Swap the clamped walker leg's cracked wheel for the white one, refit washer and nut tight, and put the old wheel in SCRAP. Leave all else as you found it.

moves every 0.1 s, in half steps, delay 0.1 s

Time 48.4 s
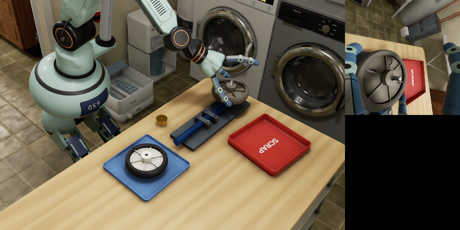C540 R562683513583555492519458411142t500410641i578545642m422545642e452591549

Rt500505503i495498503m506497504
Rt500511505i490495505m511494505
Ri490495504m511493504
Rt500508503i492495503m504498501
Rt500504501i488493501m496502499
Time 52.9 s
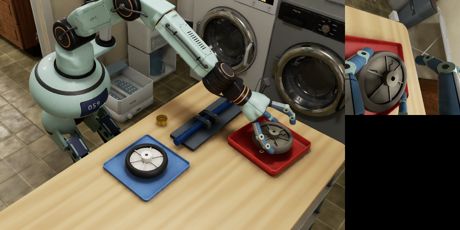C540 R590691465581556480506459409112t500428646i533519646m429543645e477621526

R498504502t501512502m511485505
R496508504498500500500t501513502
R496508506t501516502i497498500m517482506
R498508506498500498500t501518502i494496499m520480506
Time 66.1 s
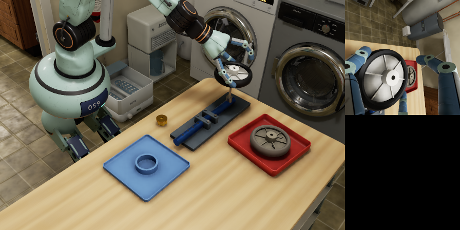C540 R562667513579561493522460411114t500425646i534520646m431542645e445587553

R500512500
R500512500
R500512500
R500510500t501519503i499499500m519478505
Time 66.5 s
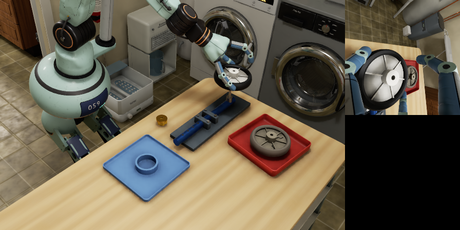C540 R562670513579561493522461411115t500425646i534520646m431542645e446588552

R498510500
R498510500
R500512500
R500512500
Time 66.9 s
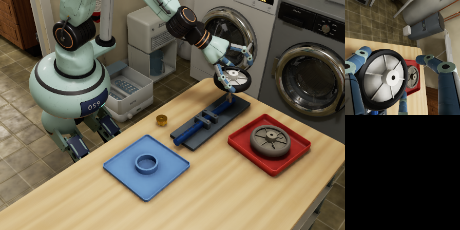C540 R562672513579561493522460411114t500425646i534519646m431542645e447588552

R500498500t501517503i501501500m516478504
hold
hold
hold
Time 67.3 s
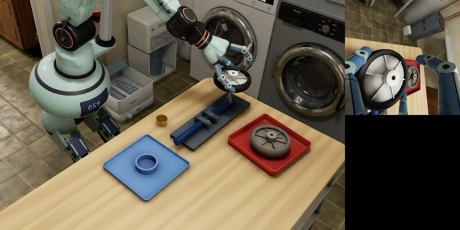C540 R562672513579561493522461411114t500425646i534520646m431542645e447588552

hold
hold
R504502498
Rt501516503i501501500m516479505
R504504498t501517503m515479505
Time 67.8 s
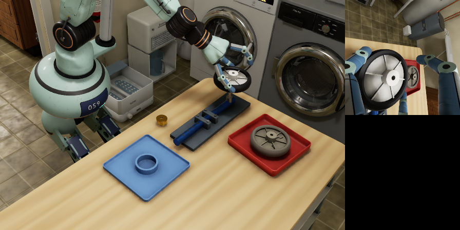C540 R562672513579561493522460411115t500425646i535520646m431542645e447588552

Rt501516503i502501500
R502504500t501517503i501500500m516479505
R498500500t501519503i499499500m520479505
R496500502t501519503i498499500
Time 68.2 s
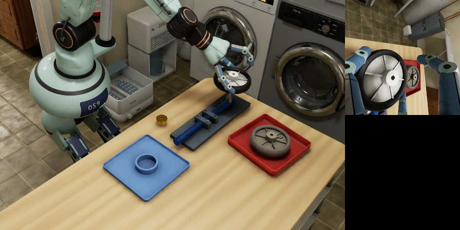C540 R562672513579561493523461411116t500424646i536521646m429541645e448588552

R494502502t501519503i498499500
R498502500t501519503
R502500498
hold
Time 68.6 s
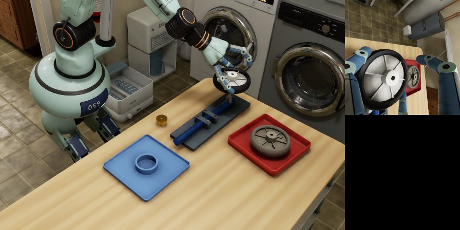C540 R562673513579561493522460411115t500425646i534520646m430541645e447588552

R500500500
hold
hold
R500512500
R500524500
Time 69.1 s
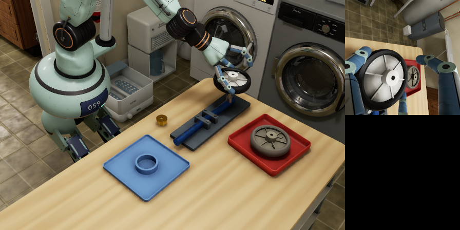C540 R562673513579561493522460411115t500425646i534520646m430541645e448588552

R500530500
R498532500
R498530500
R500528500
